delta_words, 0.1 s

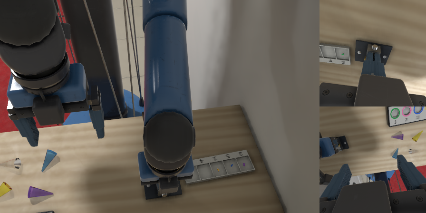R -148 411 290, 0 100 0, -99 0 -15, 94. L 8 602 298, -3 99 17, -99 0 -15, 2. Camera 1445, 0 77 64, 100 0 0

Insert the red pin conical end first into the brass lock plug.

R right 0 tipaway 0 L down 1 tipaway 0 open 10
